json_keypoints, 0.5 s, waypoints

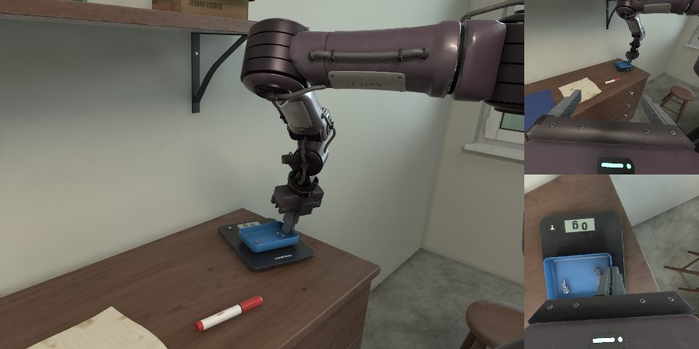R 272 -653 867, 13 -28 -95, -90 -43 0, 2. L 362 74 1121, 11 -94 -32, -99 -10 -5, 110. Camera 399 216 1290, -6 -95 -32, -100 5 5
{"right": {"points": [255.9, -618.8, 981.1, 281.7, -648.2, 867.2, 261.9, -657.6, 867.2]}, "left": {"points": [348.6, 187.3, 1159.1, 297.1, 68.0, 1117.6, 426.3, 80.8, 1124.0]}}

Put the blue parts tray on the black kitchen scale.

{"right": {"points": [255.6, -620.7, 974.0, 280.8, -650.5, 860.1, 262.7, -659.1, 860.1]}, "left": {"points": [348.6, 186.7, 1159.0, 297.1, 67.3, 1117.6, 426.3, 80.1, 1124.1]}}
